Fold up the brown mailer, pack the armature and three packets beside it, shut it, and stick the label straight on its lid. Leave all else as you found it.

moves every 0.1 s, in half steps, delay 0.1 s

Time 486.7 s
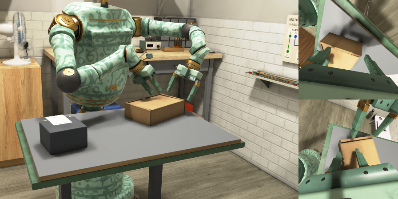C515 R513585592560578517567462436042e431563536 L538585589461589478573516434104e557522671

R461484403 L497468496499500494500
R463494400498500500500 L497472494500500488460e495462495
R463498400487506496500 L491476491500500486460e494466489
R460498399476514489500 L485478484498500486460e491470483
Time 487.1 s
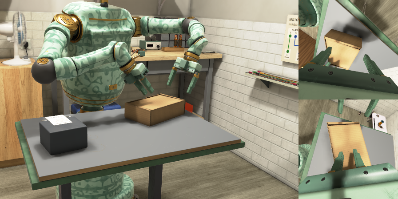C515 R505582570561578515566461436030e412553527 L537578588467592478574511434084e557516671

R459500401472518486500 L481484481500500488460e488474477
R455498402472520486500 L481484479500500488460e488480477
R447498407470518488500 L479490479500502486469e488486475
R442500410470518488500 L480492477498502486500e486482476
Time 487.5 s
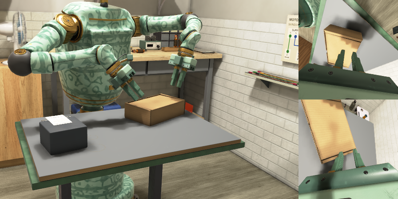C515 R495582549568572490553442438030e393547527 L533575584476594477575503434008e555510667

R440500410472520486500 L480494477498500488500e484480472
R436500415472520486500 L481492479500500488500
R429498420470518486500 L481492479500500486500
R422498425470518488500 L480492477500500486500
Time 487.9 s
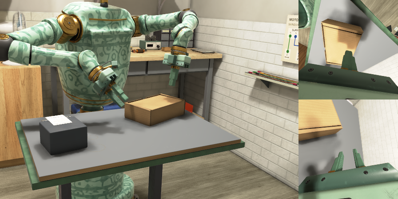C515 R479582527572558462536422448030e372530531 L528573578487597477574494433000e550505659

R415498436470518488500 L479492479500500488500
R409500447470518486500 L481492479498500488500
R402500464470518486500 L481494479498500486500
R397498477470518486500 L481494481498500486500
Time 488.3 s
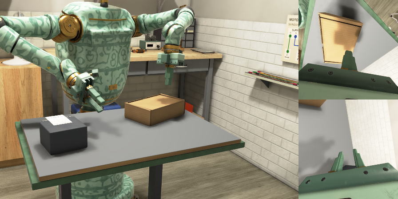C515 R462582516570544444524411461030e366518534 L525572573495597477574488434000e546502655

R395500490470518486500 L485494484500500486500
R395502500470518486500 L488496490500500488500
R395500504470518486500 L493496493
R397504501470518486500 L498498498
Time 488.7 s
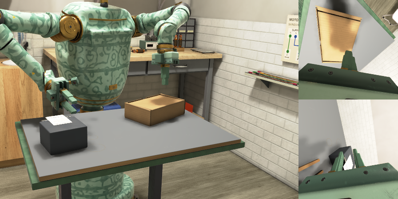C515 R438582514565523428511403479030e363511537 L522571570505597477572480434000e541499649

R417526496469518484500
R440546491472518486500
R472534490483512493500
R499512490
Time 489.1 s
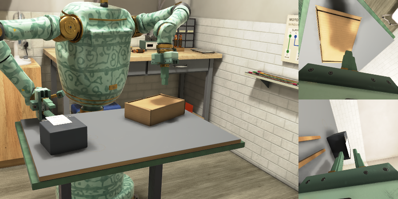C515 R422588513557500418500400499030e364525536 L522571570505597477572480434000e541499649

hold
hold
hold
hold
hold
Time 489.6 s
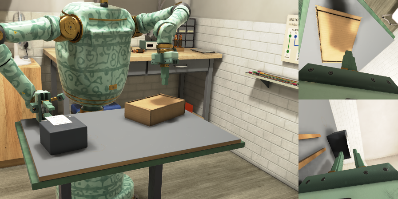C515 R422589512556500417500400500030e364525536 L522571570505597476572480434000e541499649

hold
R498498502
hold
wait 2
R509498482500500500497
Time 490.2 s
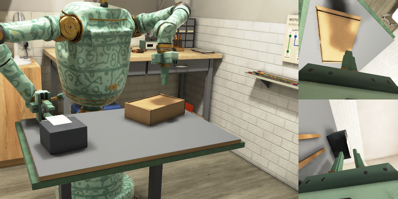C515 R422589512556500417500400500030e364525536 L522571570505597476572480434000e541499649

R517496465500500500492
R522496460
R523498466
R513498480
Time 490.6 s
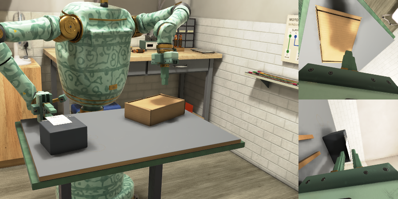C515 R426588505556500417500400500022e364525536 L522571570505597476572480434000e541499649

hold
hold
R500500502500500500478
hold
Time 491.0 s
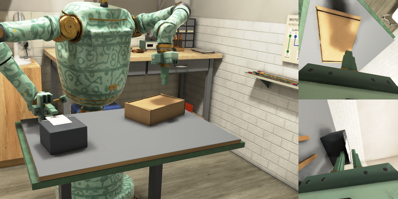C515 R427588503556500417500400500019e364525535 L522571570505597476572480434000e541499649

hold
hold
hold
R498502500500500500500
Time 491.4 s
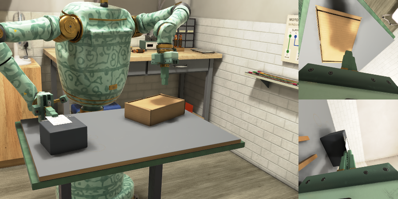C515 R427588503556499417499400500000e364525535 L522571570505597476572480434000e541499649

hold
hold
R498480502
R499458508502498502500
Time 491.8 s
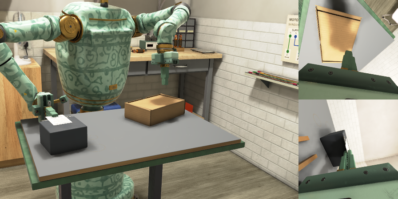C515 R427588503556499417499400500000e364525535 L522571570505597476572480434000e541499649

R509448519500484502500
R525452529499470504500
R542472536499464504500
R553492543501464504500
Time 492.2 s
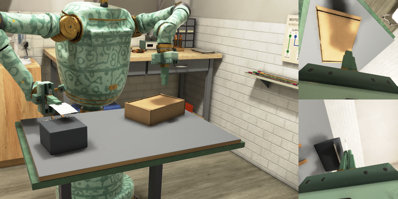C515 R431577508568501426502400500000e362514537 L522571570505597476572480434000e541499649

R559500544501464506500
R560500546501464506500
R558500546501464504500
R560502546499462504500
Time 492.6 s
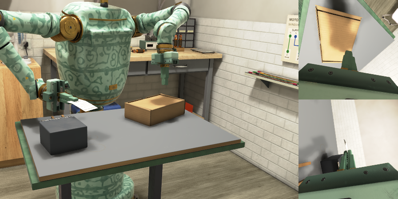C515 R444577518585504447505400500000e363512537 L522571570505597476572480434000e541499649

R559502544499462506500
R559502544501464506500
R560502546501464504500
R558500546501462504500
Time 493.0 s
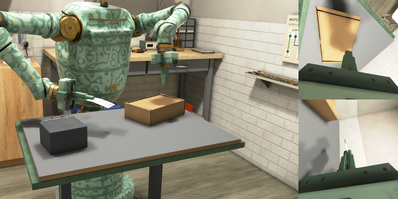C515 R457578527596507472508400502000e364513536 L522571570505597476572480434000e541499649

R557500544501462506500
R560500546501464506500
R561500545501464506500
R560502546501464504500
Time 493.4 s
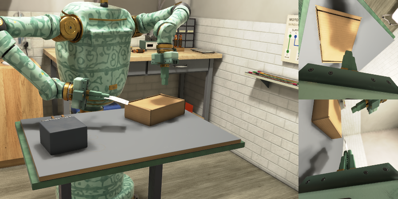C515 R470578537599511500511401505000e366518534 L522571570505597476572480434000e541499649

R559502544501464504500
R559500544501462506500
R559500544501464506500
R557500542501466506500e544548483
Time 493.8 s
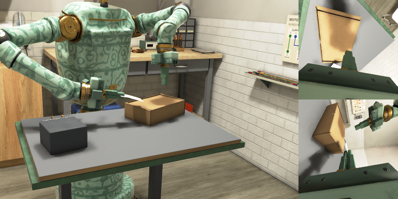C515 R483579547595514527513401508000e369530533 L522571570505597476572480434000e541499649

R548500535501472504500e551526478
R539500531499476504500e551506476
R532500527499478504500e553494476
R539498531501476504500e567490474
